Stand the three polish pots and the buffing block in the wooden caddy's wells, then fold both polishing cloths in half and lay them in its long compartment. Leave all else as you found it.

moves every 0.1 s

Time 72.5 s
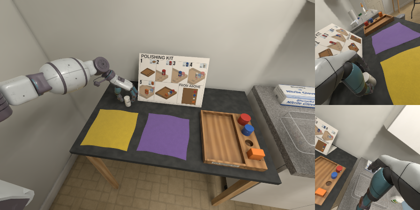C547 R655572319500600500524500597119t521486652i530630654m506630655e657595211 L454655410500600500400500495043t521475653i530411654m506410654e371575320 E514547

Lt500491500i500504500m500504500
Lt500497500i500504500m500505500
Lt500498500m500501500
Lt501490497i500508498m500504499
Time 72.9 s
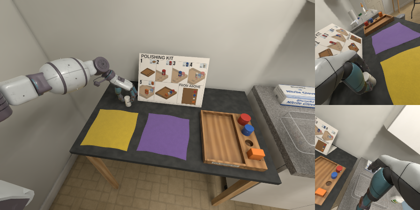C547 R655572319500600500524500597119t521486652i530630654m506630655e657595211 L454655410500600500400500495030t521469653i530418655m506417655e371575320 E514547

Lt502480494i500512496m500506497
Lt502478494i500513496m501507498
Lt502478494i500515496m501508497
Lt501482495i499513497m501508498
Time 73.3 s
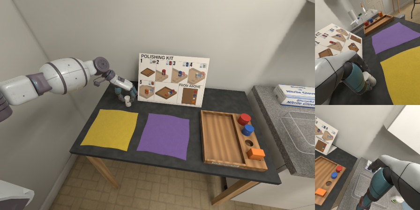C547 R655572319500600500524500597119t521486652i530630654m506630655e657595210 L454655410500600500400500495027t522466653i531419654m506418654e371575320 E514547

Lt501486497i499510498m500506499
Lm500506498
hold
L500498500t501487497i499508498m500505498
